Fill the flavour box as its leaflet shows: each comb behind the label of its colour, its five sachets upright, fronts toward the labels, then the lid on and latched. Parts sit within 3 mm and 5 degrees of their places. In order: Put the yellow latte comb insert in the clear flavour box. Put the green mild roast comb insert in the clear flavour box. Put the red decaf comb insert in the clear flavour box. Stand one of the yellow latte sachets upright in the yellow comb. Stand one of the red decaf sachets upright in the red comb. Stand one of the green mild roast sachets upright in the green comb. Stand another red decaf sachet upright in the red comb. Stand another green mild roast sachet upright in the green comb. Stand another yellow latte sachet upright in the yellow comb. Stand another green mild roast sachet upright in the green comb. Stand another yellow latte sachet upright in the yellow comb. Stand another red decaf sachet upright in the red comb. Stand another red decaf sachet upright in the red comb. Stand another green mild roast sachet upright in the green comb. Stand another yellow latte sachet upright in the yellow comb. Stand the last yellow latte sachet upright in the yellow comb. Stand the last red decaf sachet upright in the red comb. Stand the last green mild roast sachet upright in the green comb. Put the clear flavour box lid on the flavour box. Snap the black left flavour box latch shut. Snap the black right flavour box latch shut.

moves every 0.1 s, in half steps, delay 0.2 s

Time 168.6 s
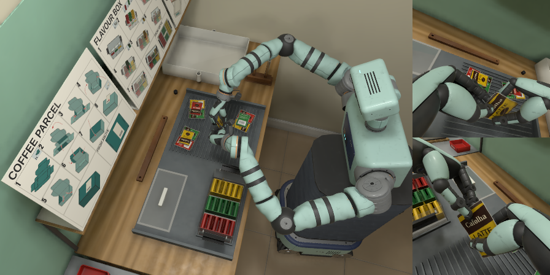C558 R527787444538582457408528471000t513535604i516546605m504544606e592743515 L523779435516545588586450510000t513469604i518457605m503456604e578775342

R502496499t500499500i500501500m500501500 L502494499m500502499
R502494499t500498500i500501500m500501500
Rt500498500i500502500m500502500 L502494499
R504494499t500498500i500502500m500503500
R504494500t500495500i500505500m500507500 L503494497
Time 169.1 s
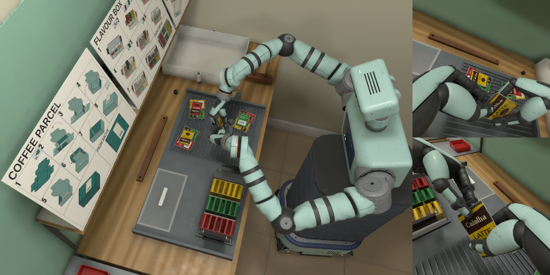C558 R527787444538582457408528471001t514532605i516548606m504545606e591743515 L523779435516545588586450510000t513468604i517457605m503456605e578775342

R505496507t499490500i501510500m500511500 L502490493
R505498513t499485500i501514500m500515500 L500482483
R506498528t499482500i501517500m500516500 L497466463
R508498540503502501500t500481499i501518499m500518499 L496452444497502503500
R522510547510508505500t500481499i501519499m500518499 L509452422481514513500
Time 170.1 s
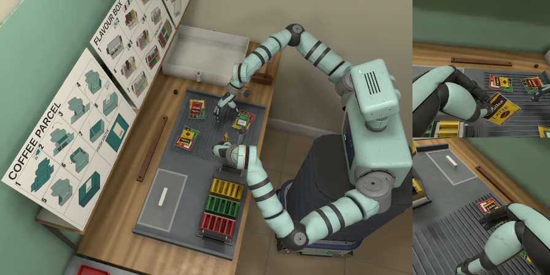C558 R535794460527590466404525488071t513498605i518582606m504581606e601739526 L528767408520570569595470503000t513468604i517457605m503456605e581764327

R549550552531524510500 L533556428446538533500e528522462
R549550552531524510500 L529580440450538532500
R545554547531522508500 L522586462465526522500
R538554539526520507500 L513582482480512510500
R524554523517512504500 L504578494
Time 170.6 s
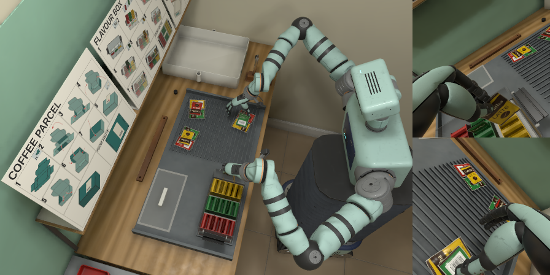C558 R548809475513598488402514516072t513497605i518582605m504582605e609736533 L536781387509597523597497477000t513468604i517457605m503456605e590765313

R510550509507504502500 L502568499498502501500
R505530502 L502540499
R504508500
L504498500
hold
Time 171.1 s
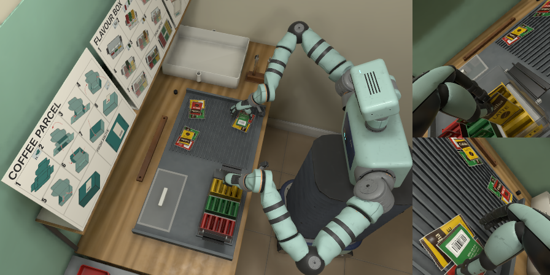C558 R552821480509600497404510525072t513497605i518582605m504582605e607741533 L537798385507598518596498474000t513468604i517457605m503456605e594775310

hold
hold
R500498500
R499496498
hold
hold
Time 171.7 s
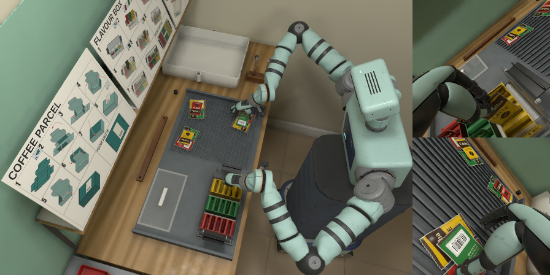C558 R552821480509600497404510525072t513497605i518582605m504582605e607742533 L537798386507598518596498474000t513468604i517457605m503456605e594775311

hold
R500508500 L501500497510498509500
R500520500e488508492 L502502495518496515500
R502520499 L502504495513496512500
R502514499 L501506497
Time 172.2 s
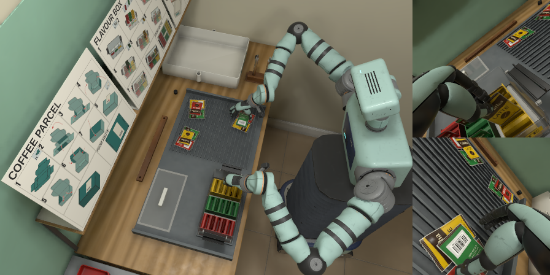C558 R552823480509600497404510525072t513497605i518582605m504582605e606742532 L537799385503597522597503475000t513468604i517457605m503456605e596777310

R500512500 L503512501
R501510502 L503514501
R503504501 L502508499498500501500
L501502497496500501500
L501498497496500501500i500506498m500503499
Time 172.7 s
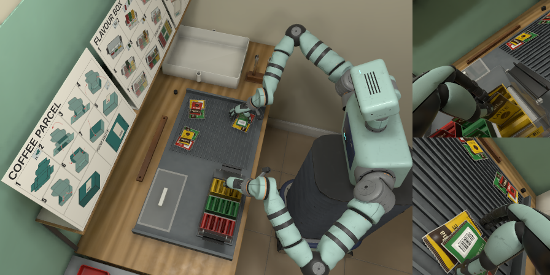C558 R552827480509600497404510525072t513497605i518582605m504582605e605744531 L537802385499597526597507476000t513468604i517457605m503456605e599781308

L502496499
hold
hold
R500496500t500502500i500497500m500497500 L504496499498502501500
R496496501t500508500i500492500m500492500 L504498499496504501500
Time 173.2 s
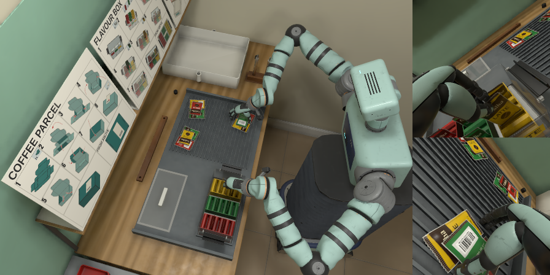C558 R552827480509600497404510525072t513497605i518582605m504582605e605744531 L537802385498597524597507476000t513469604i518458605m503457605e599781308

R494496502499500498500t500511500i500488500m500488500 L503502501
R496498501t500511500i500488500m500488500 L503506503496502501500
R496498501501500497500t500511500i500502500m500501500 L505506507492500501500
R498498501t500511500 L505506509488500502500
R498498501499500498500t500500499i500498500m500499500 L507512512486500503500
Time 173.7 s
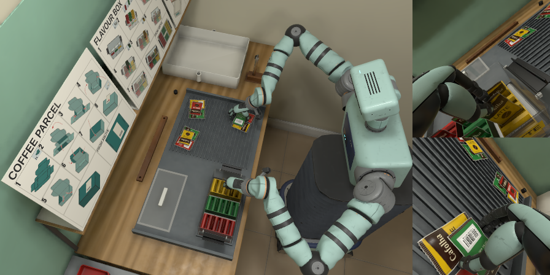C558 R550827480510599497404511525052t513508605i518572605m504572606e604744531 L537804385498598521596507474000t513469604i518458605m503457605e599781308

R496496501499500498500t500503499i500492499m500495499 L506518515485500506500
R494498502499500496500t500503499i500490499m500493499 L505524513485500506500
R494498502499500496500t500507499i500491499m500494499 L504524511488500502500
R496496500499500496500t500504500i500495500m500495500 L503512507492500501500t500494498
R496496500t500503500i500495500m500496500
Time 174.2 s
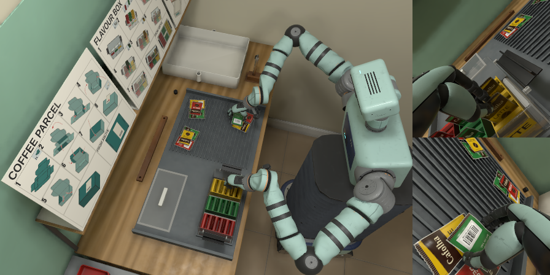C558 R549827481514599497404514525039t513516604i518567605m504568605e604744530 L538810388495600507596507473000t513469604i518458605m503457605e595783313

R496496501499500498500t500503500i500496500m500496500
R496498501499500496500t500503500i500496500m500497500
R496498501498500494500t500503500i500496500m500497500
R494496502500500494500t500503500m500497500
Rt500503500i500497500
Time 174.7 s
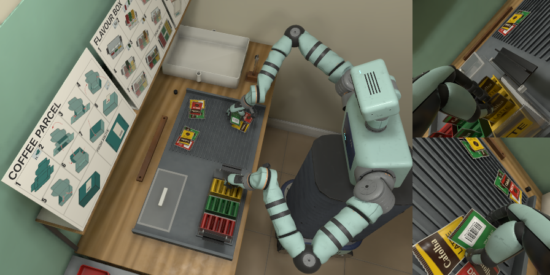C558 R547827481517598495405517525029t513520604i517561605m504562605e603744530 L538810388494600505596507473000t513469604i518458605m503457605e595784314

R500498500500500500500t500504499i500497499m500498500
Rt500505499i500496499m500497500
Rm500498500
Rt500501500i500499500m500499500
Rt500498501i500501501
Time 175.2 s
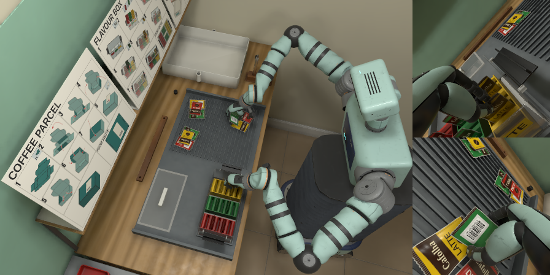C558 R546827481519598495405519525019t513525603i517556604m504558604e602744529 L538810388494600505596507473000t513469604i518458605m503457605e595784314

R504498500t500496501m500501501
Rt500496501i500502501
Rt500499500i500500501m500499500
Rt500499500
hold
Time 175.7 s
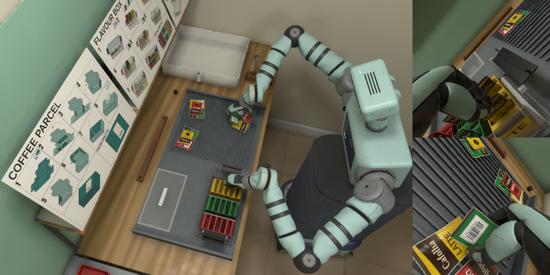C558 R547827481519598495405519525023t513522604i517558605m504559605e603744529 L538810388494600505596507473000t513469604i518458605m503457605e595784314

Rm500499500
R504498500501500504500t500504500i500497499m500498500 Lt500497499i500502499m500502499
R506496500504500509500t500506499i500496499m500497500 L503498501501500502500t500501500i500501500m500501500
R506494500503500514500 Li500499500m500499500
R504492499504500518500t500505499i500497499m500497499 Lt500501500i500498500m500498500
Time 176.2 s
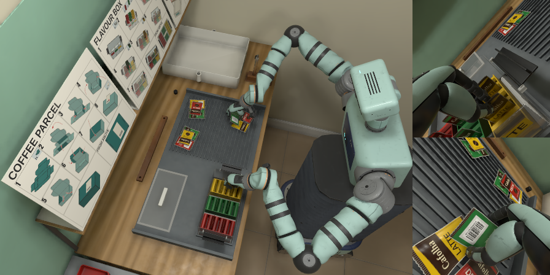C558 R547827481516599496405517525021t513523604i518556605m504558605e603744530 L538810388494600505596507473000t513470604i518458605m503457605e595784314

R506492498504500518500t500504499i500496499m500497499 Lt500502500i500497500m500497500
R506492498504500518500m500497499 Lt500503500i500496500m500496500
R504494499503500514500t500503500i500497500 L502490499m500496500
Rt500498502i500499501m500497501 L502480499t500501500i500495500m500496500
R502496499t500498502m500497501 L502466499t500498500
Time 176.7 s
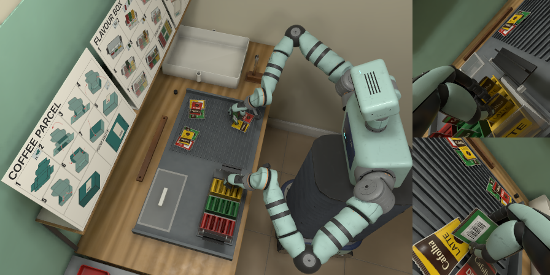C558 R547826481501600500403501525010t513530602i517551604m504554604e604745531 L538810389494600505596508473006t513473604i518455605m503454605e595784314

Rt500500502i500498501m500497501 L502452499m500498501
Rt500503500i500496500m500496500 L503442501502500499500
Rt500505500i500496500m500495500 L502442499
Rt500505500i500495500m500495500 L502462499
Rt500504500i500496500m500495500
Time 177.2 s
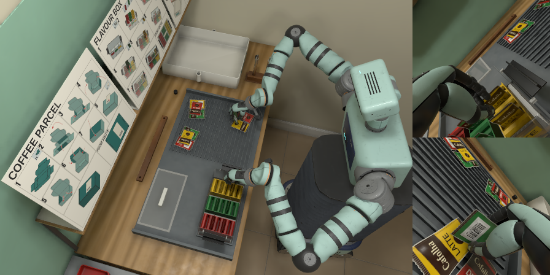C558 R547825481500600500403500525005t513531604i517548605m504549605e604745531 L538798388494600506596508473009t513471604i518450605m503450605e592776313

Rt499500500i500495500m500495500
Rt500505498i500497499m500499499
R502496499t501512495i500494497m500498498 L503496501t500501500i500499500m501499500
R502466495505490502500t502518492i499491495m500497497 L503482514508510499500t500506500i500494500m501494500
R502426489512478504500t502517493 L501462532518524497500t500507500i500493500m500493500
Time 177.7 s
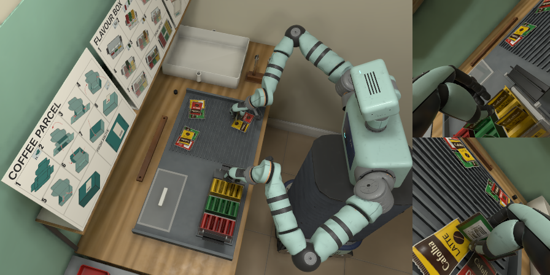C558 R547825481500600500403500525000t513532605i518545606m504545605e604745531 L538796389494600506596507473009t513471604i518450605m503450606e592775313

R504416482519462506500t502515494m500495497 L501452542525532497500
R505430474526446505500 L502450546527534498500
R506442470530440506500i500490496 L500452547528534496500
R504448471531438508500e507470495 L500452547528534496500
R504448471529438508500 L500452545526534497500
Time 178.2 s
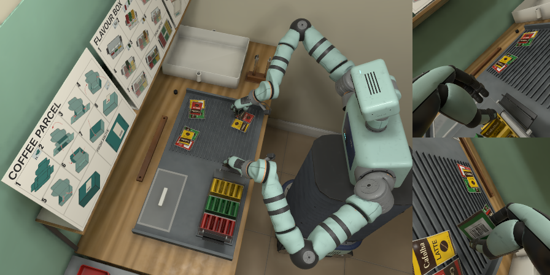C558 R547809477492598516401494491000t513535604i517545605m503546605e608738532 L538786399501597525587512452022t513478604i518443605m503443606e590776316

R506448470529438508500 L500452545526534497500
R507448472531438508500 L500450547529532498500
R507448474531438508500 L500452547529532498500
R507450472529438508500 L500454547526534497500
R507450472529438508500 L499452549526534497500
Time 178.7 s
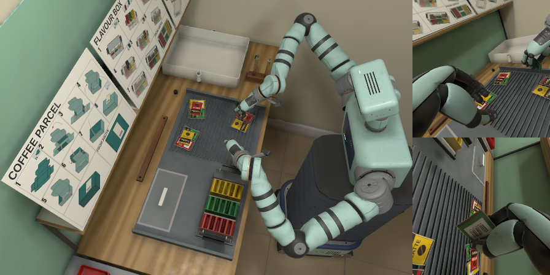C558 R547795469470590533424498435000t513535604i518545605m503546605e611730532 L538773413516587547568524431022t513478604i518443605m503443606e585778324

R507450474531438508500 L499452549526532497500
R505448474531438508500e507470489 L500454547526532497500
R505448474531438510500e506470487 L500454547526532497500
R506450476531438510500 L501452549526532497500
R506450476531438508500 L502456551526532497500
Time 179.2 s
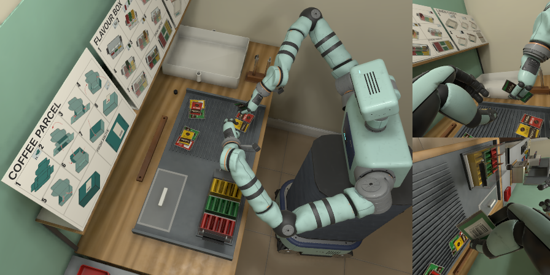C558 R548781462444577531472517406000t513535604i518545605m503546605e614723531 L538760426537573558545541421022t513478604i518443605m503443606e579778340

R504448475531438508500 L503458552526532497500
R505448474531438508500 L511478547520524497500
R506448476531438508500 L524502540510512498500
R504464482522456507500 L522508524504504500500
R503484490508482504500
